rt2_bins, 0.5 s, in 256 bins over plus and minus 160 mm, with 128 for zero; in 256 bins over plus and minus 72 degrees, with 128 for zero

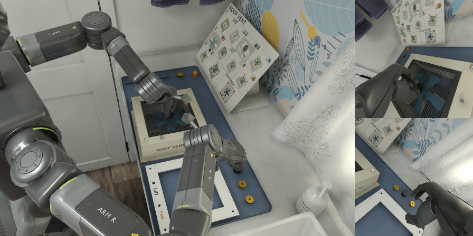R 446 -354 112, 2 -1 -100, 99 -16 2, 47, tips 15 16 124, 24 78 125, 6 78 125, -10 41 66, -21 39 60. L 443 -68 106, 1 1 -100, -83 -56 -2, 13, tips 15 -33 124, 24 -60 125, 6 -61 125, -10 -42 56, -22 -42 51. Base. Camera 38 -630 822, 42 53 -74, 80 -61 2

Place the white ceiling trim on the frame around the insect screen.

0 120 125 91 127 124 109 129 128 128 128 128 128 128 128 128 128 128 128 128 128 128 128 163 162 152 128 128 128 180 128 135 128 128 122 128 128 123 128 129 131 132 128 129 132 128 128 128
